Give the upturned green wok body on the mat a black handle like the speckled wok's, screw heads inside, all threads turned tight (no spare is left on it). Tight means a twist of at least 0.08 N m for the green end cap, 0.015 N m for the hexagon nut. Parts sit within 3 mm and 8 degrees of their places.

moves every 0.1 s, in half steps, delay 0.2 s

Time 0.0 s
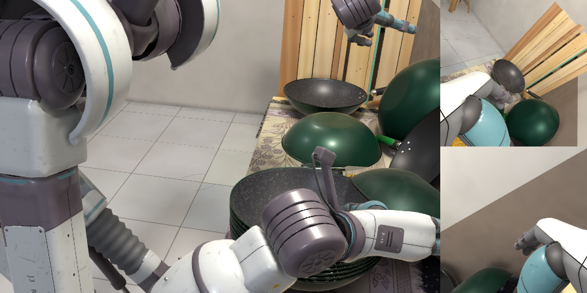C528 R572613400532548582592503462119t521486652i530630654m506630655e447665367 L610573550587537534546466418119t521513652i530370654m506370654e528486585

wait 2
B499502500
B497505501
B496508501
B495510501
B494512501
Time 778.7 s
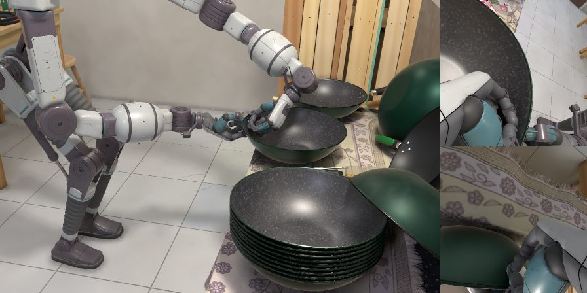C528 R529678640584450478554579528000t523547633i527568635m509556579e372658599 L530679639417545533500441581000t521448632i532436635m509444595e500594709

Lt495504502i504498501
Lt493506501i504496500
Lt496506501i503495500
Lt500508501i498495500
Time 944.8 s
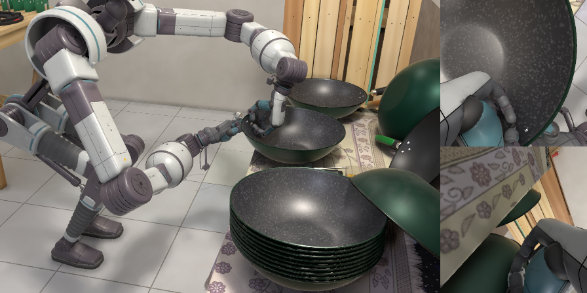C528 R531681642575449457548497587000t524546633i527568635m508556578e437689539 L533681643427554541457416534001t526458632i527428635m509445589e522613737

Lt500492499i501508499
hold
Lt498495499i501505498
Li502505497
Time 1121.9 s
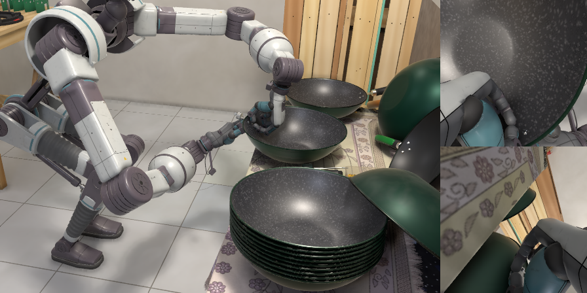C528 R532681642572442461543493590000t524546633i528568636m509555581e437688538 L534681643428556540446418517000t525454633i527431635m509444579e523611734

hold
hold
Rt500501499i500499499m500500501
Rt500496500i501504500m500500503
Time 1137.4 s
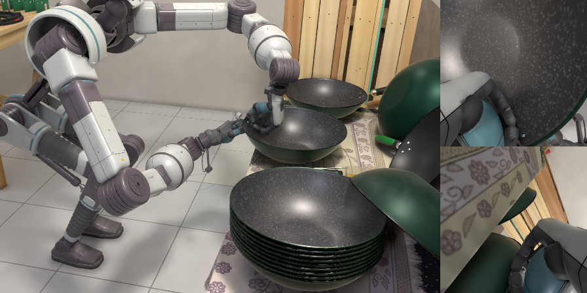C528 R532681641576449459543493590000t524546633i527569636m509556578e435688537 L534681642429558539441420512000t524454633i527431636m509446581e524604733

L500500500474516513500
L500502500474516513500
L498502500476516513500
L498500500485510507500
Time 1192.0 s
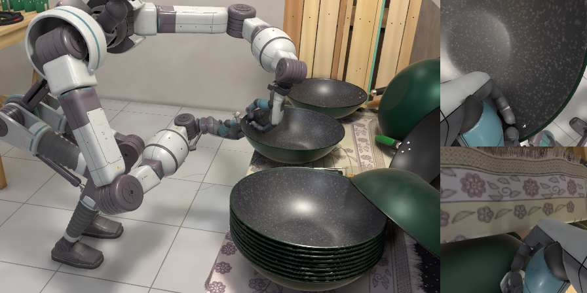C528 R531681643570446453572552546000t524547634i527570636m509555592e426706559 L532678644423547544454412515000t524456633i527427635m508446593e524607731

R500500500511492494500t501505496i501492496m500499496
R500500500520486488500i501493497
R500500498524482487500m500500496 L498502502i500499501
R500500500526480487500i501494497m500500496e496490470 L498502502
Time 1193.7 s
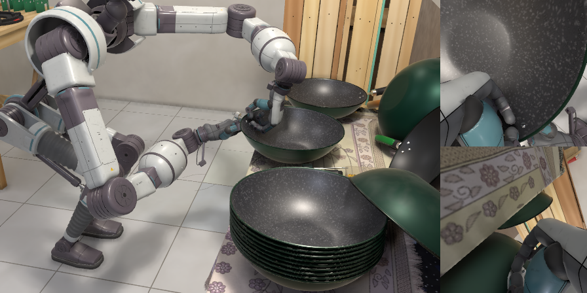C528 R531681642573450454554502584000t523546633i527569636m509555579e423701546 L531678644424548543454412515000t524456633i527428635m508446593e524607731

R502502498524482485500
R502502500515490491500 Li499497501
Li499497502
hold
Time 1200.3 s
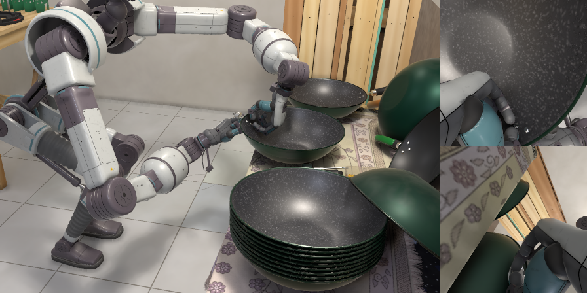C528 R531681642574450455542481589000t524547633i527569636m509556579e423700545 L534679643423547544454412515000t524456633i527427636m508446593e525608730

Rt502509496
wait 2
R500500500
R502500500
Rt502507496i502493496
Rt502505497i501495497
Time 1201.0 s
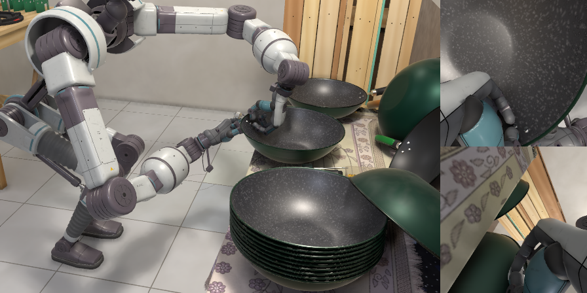C528 R531681642574450455541481589000t524547633i527569636m509556579e423700545 L534679643423547544454412515000t524456633i527427636m508446593e525608730

Rt502504498i501496498
Rt501505497i500495497
Rt501504498i501496498
hold
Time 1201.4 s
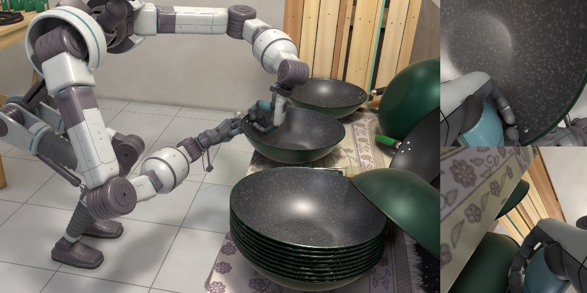C528 R531681642574450455542481589000t524547633i527569636m509556579e424700545 L534679643423547544454412515000t524456633i527427636m508446593e525608730

Ri501496498m500499501
R500502500
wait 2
Rt500502499i500498499
R502502502498502500500t501500500i501500500
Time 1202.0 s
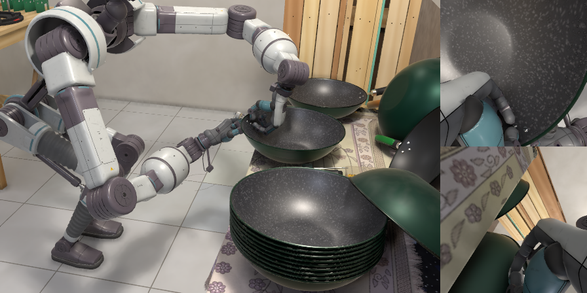C528 R531681642574450455542481589000t524547633i527569636m509555580e424700545 L534679643423547544454412515000t524456633i527427636m508446593e525608730

R502502502489510506500t500499500i500501500
R502502502478516513500e492508510
R500500502475520515500t500498500i500502500
R500498500475522515500t500498500i500502500
R500500502473522516500t500498500i499503500m500499504
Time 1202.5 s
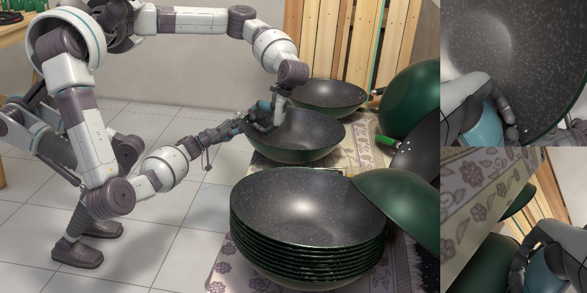C528 R531681642573450454550494587000t524546634i528570636m509555580e422701547 L534679643423547544454412515000t524456633i527427636m508446593e525608730

R500500502473522516500m500500507e498512521
R500500500474522513500m500500507
R502498500474522513500i500500499m500500508
R500500502475522515500m500500506
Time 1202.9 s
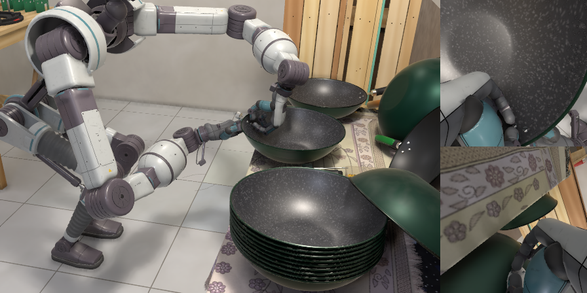C528 R531681642571449453563517576000t524544634i527573636m509555585e421704552 L534679643423547544454412515000t524456633i527427636m508446593e525608730

R500500502473522516500m500500503
R500500502472520514500m500500502e509508527
R500500500472520514500m500500502
R500500500473520516500
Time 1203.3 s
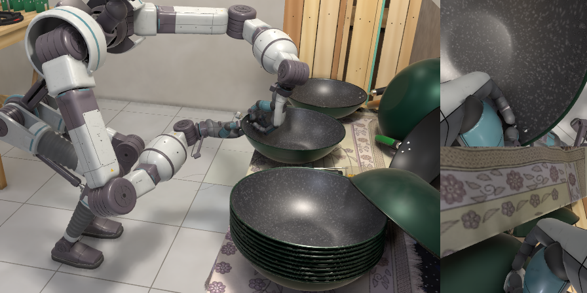C528 R531681643570447452571539559000t524544634i527573635m509555591e422707558 L534679643423547544454412515000t524456633i527427636m508446593e525608730

R500500502476518515500
R502500500485512509500
hold
hold
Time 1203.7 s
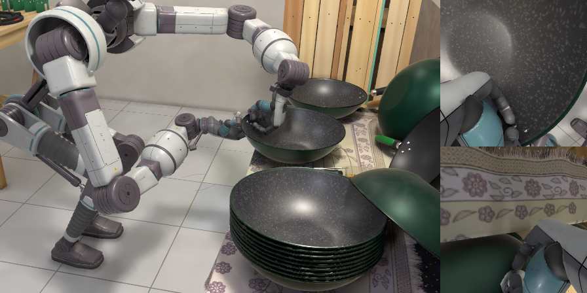C528 R532681643569445453572557540000t524544633i527573635m509555593e423708564 L534679643423547544454412515000t524456633i527427636m508446593e525608730

R500500500
Rt500502500i500498500
Rt500505500i501495500 L498494500
R502500500 L496488501500502500500
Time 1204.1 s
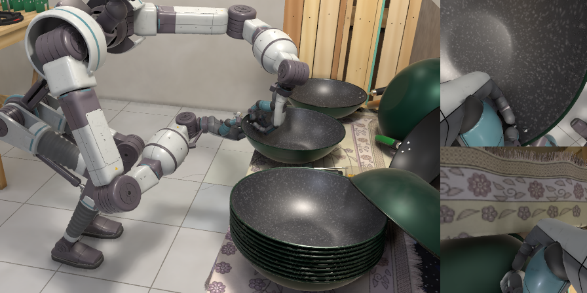C528 R532681643569445453572557540000t524544633i527572635m509555593e423708564 L534679643423547544454412515000t524456633i527427636m508446593e525608730

Rt500504500i501495500 L495492503e500488502
Rt500501499i500499499 L495500503
Rt500503498i500497498m500500498 L494504501
R502498500502500500500t501505496i501495496m500499496 L494504501
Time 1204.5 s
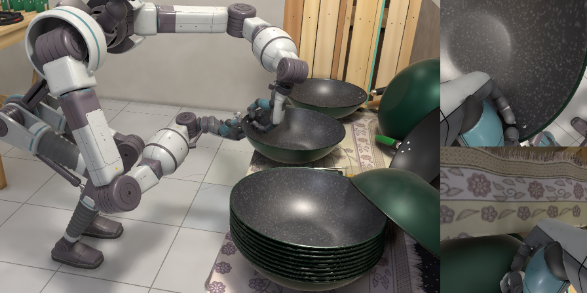C528 R532681643569445453572557540000t524547634i528569636m509555593e424709564 L533678644424548544454412515000t524456633i527427636m508446593e525606731

R500498500511494494500t501506497i501494497e501494485
R500498500520486488500t501507497m500500496 L496502503
R500500500524482487500m500500496
R500500500524482487500m500500496
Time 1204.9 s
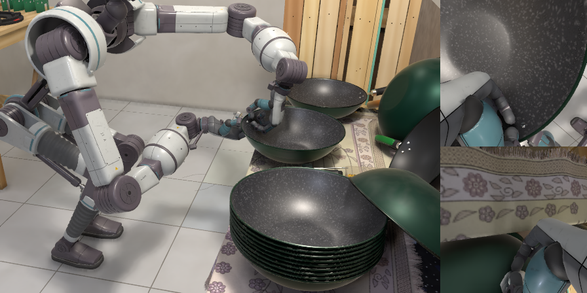C528 R532681643569446452573550547000t524547633i527569635m509554589e423708562 L532678644424548544454412515000t524456633i527427635m508446593e524606731

R500500498524482487500m500500496
R500500498524480487500 L498502500
R500500500524480487500m500500496
R500500500522482487500e500488471 Li500499501
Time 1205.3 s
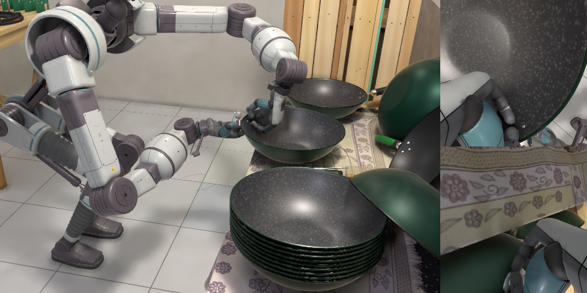C528 R532681643570448451569533564000t524547634i527569636m509554584e421706557 L532678644424548544454412515000t524456633i527428635m508446593e524606731

R500500500515488491500m500500496
R502500500505494497500
R502500500
Rm500502499
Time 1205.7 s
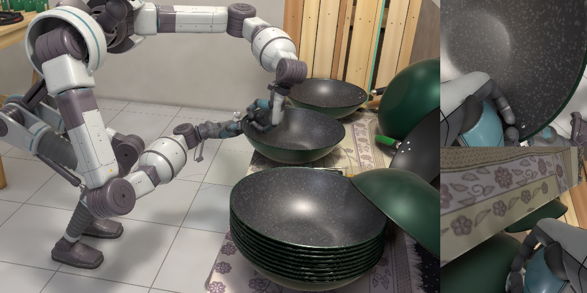C528 R532681643571449452565521574000t523547634i527569636m509554579e421705553 L532678644424548544454412515000t524456633i527427635m508446593e524607731

hold
Li499499501
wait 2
R500500500509492494500
R500500498520484490500 Li499499502
R500500498524480487500
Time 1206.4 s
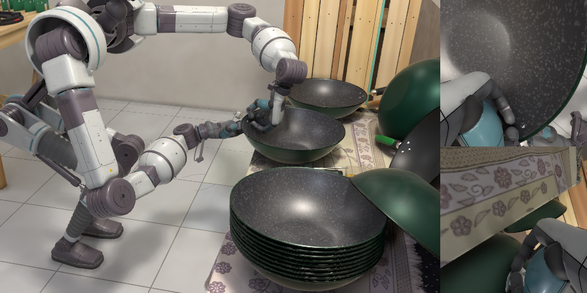C528 R532681643571449452563518575000t523547634i527569636m509556579e421705552 L532678644424548544454412515000t524456633i527427635m508446593e524607731

R502500498524480487500
R502500498524482487500 Li499498501
R502500498524482485500
R502500498524482485500e517484482
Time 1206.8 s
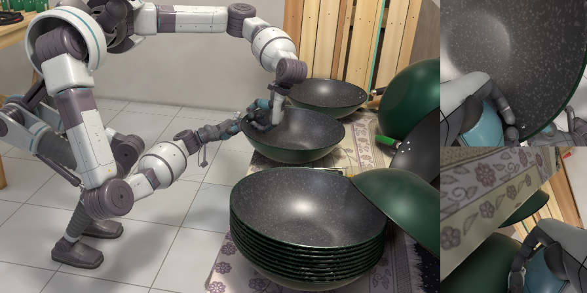C528 R531681643573451453553497585000t522547634i527569636m509556579e421703548 L532678644424548544454412515000t524456633i527428636m508446593e524606731

R502502498522482487500
R502502500515490491500
hold
hold
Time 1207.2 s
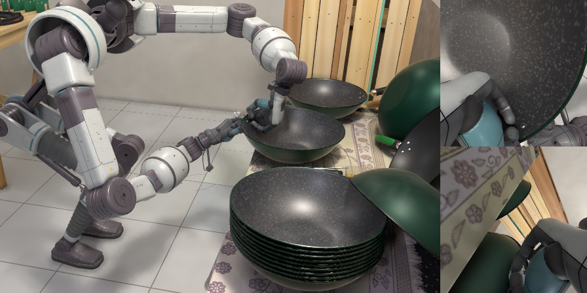C528 R531681642574451454542479589000t522547634i527569636m509556579e423700546 L532678644424548544454412515000t524456633i527427636m508446593e524606731

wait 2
Rt502503498i501497498 L500502500
R502502498498500500500t499500500i500499500 L502500500
R500502500489506506500t500499500i500501500 L504498499i499498500
R500500500480514512500 L507500496
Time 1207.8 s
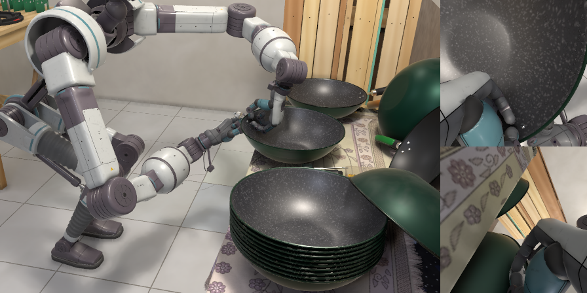C528 R531681642574450454542481589000t522547634i527570636m509556579e423700546 L533678644424547544454412515000t524456633i527427636m508446593e524607731

R500500502476518513500t500498500i500502500 L509504496i500500499
R500500502476518513500t501497500i500503500m500499503 L508508498i500501499
R500500502476518513500t501498500m500498508 L504508501
R500498502476520513500m500498509e496512519 Li500501500
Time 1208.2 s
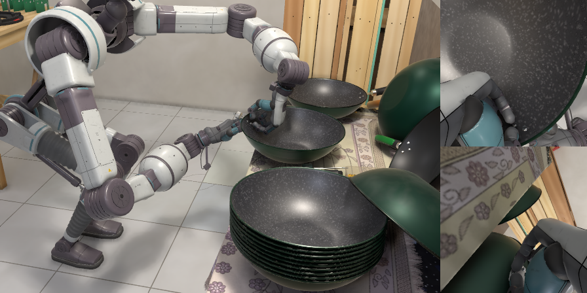C528 R532681642573450453553498585000t522545634i527571636m509556579e420703548 L534679643424547544454412515000t524456633i527426635m508446593e525607730

R500498500476520513500t501500500m500499509
R500500500476520515500m500500506
R500502502478520513500m500501504
R500500502478518513500m500501503
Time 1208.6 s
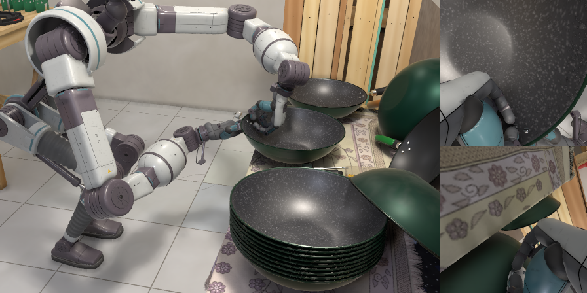C528 R532681643571448452565522573000t524544634i527573636m509554591e419705553 L534679643424547544454412515000t524456633i527427635m508446593e525607730

R502500500476520513500
R500498500476520513500e509508527
R500500502476518513500
R502500502476518513500
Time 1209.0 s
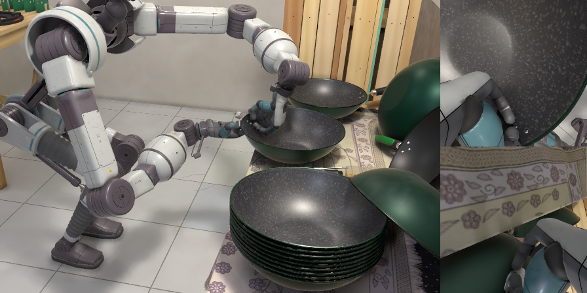C528 R532681643569446452571541557000t524544633i527573636m509555593e420708559 L534679643424547544454412515000t524456633i527427635m508446593e525607730

R502500500476518513500
R500498498478516513500t500499500
R500498500485510509500
hold
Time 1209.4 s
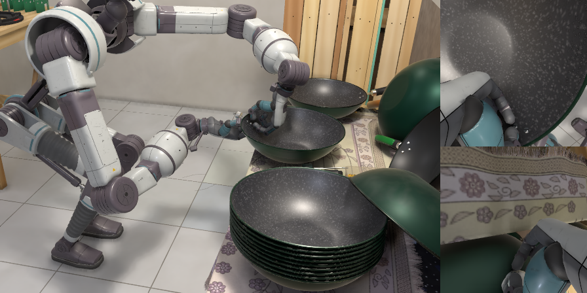C528 R532681643569445453572555542000t524545633i527573636m509555593e422709564 L534679643424547544454412515000t524456633i527427635m508446593e525607730

hold
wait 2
Rt500503500i500496499 L501502504
R500500502t500504500i500495500 L499506506
Rt500504500i500495500 L497506507
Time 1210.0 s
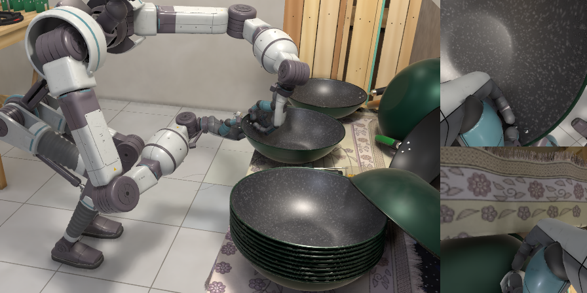C528 R532681643569445453572557539000t524545633i527572636m509555593e422710565 L534679644424547544454412515000t524456633i527427635m508446593e525607730

Rt500500501i501495500 L495504505
Rt500501499i500499499m500500499 L496502503
Rt501504497i501497497m500500496
Rt501506496i501495496
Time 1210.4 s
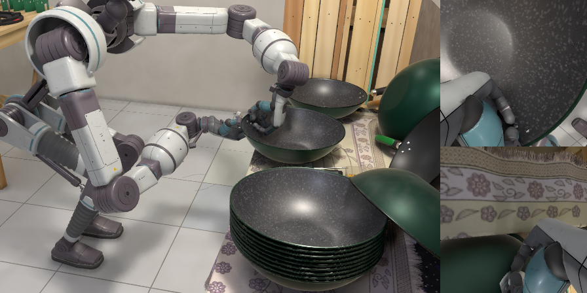C528 R532681643569445453572557539000t524546634i527568636m509555593e422710565 L534680645424548544454413515000t524456633i527427635m508446593e524608731

Ri501495497m500500496
Rt501506497i501494497m500500496
Rm500500496
R500500500502500500500m500500496
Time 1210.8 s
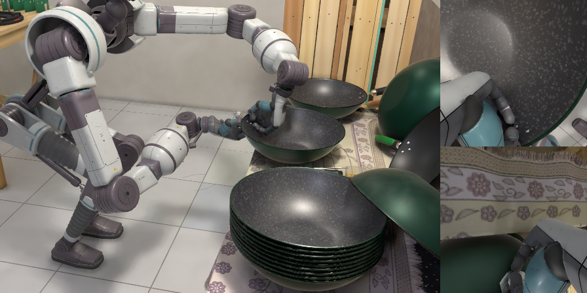C528 R532681643569445453572557539000t524546633i527569635m509555588e422710565 L534680645424548544454413515000t524456633i527427635m508446593e524608731

R500498500513494493500m500500496e502496487
R500498500522486487500 Li500501500
R502498498525482485500m500500496
R502498498527480484500
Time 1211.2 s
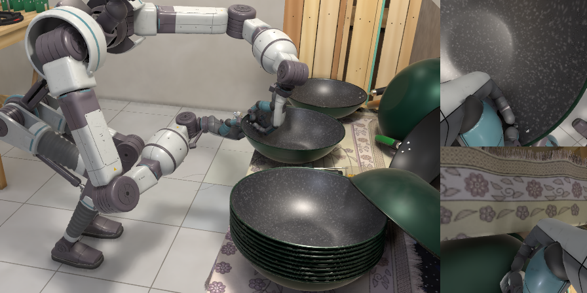C528 R532681643569446452573550548000t524546633i527569635m509555583e422709563 L534680645424548544454413515000t524456633i527427635m508446593e524608731

R500498498528478486500
R500500498526478487500m500501498 Li500500501
R500500498525478485500e497486466
R502500498526480487500
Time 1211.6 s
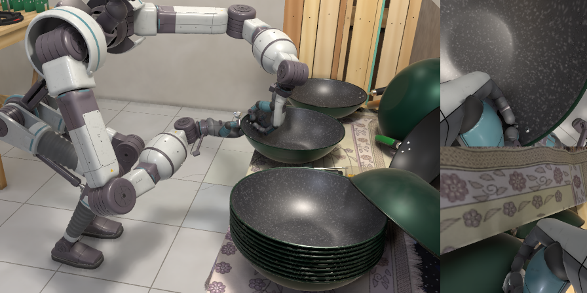C528 R532681643570448451568530567000t524546633i527569635m509555580e419708557 L534680645424548544454413515000t524456633i527428635m508446593e524608731

R502500498515486491500
Li500499500
hold
R502500500500500500500
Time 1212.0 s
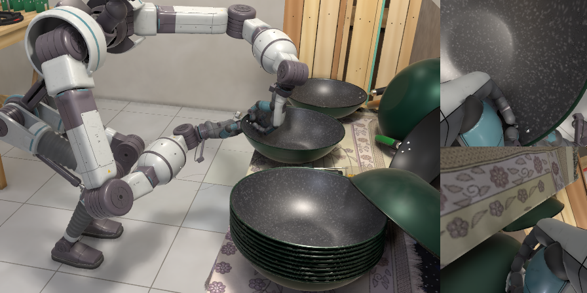C528 R531681643571449452563517576000t523546633i527569635m509556579e419706553 L534680645424548544454413515000t524456633i527428636m508446593e524608731

Rt502505498i501496498
Rt500502499i500499499 L500500500
R500502500t500499500i500501500 L502498498
L504498497
Rt500498500i500501500 L504496497
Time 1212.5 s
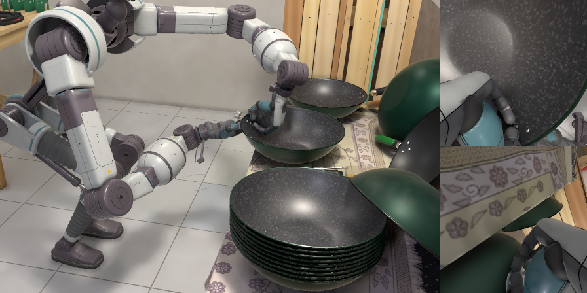C528 R532681643571449452563517576000t523546633i527569635m509556579e419706553 L534680645424548544454412515000t524456633i527427636m508446593e524608731

R495504503t500497500i499504500m500499503
R487506507498502500500i499505500m500498508
R489504504489506506500t501498500m500498509
R492500500478510511500m500499509
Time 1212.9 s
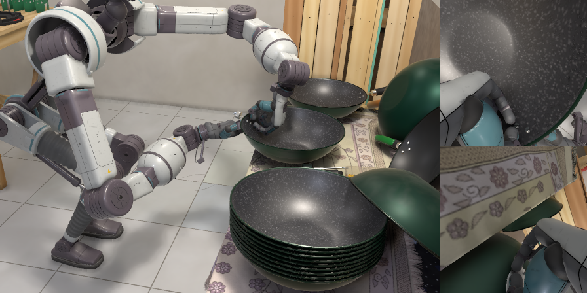C528 R530682644571448452563517575000t523543633i527573635m509555582e418706554 L534679644424547544454412515000t524456633i527427636m508446593e525608730

R493498497472512514500m499500506e503500504
R495498497470514514500m499501504
R495498497470514514500
R493498497472514514500m500501502
